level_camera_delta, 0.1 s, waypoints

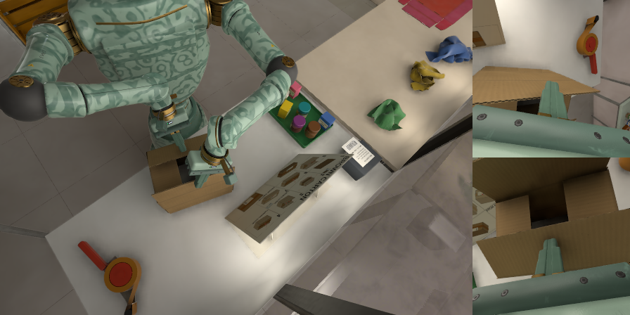R -143 770 359, 29 83 -48, -92 10 -39, 0. L -76 714 221, -34 88 -33, -88 -42 -23, 0. Base. Camera 1765, 4 92 39, 100 -5 0

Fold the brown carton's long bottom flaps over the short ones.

R499502499500500501500 L490510530509500503501 B500501500
